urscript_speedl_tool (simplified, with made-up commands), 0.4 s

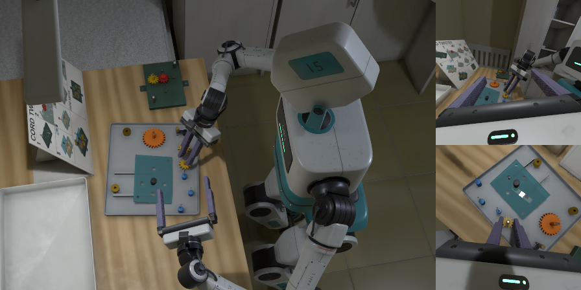R -16 1762 949, -31 91 -28, -67 0 74, 28. L -19 1555 741, -12 10 99, 93 -33 15, 128. Base. Camera 1814, 4 87 49, 100 -5 0

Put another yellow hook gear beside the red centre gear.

right: speedl(in_tool([-0.010, 0.000, 0.036, 0.00, 0.00, 0.00]), a=5)
right: rq_move(199)
left: speedl(in_tool([0.000, 0.000, 0.000, 0.00, 0.00, 0.00]), a=5)
left: rq_move(0)
set_base([0.000, 0.000, 0.000])
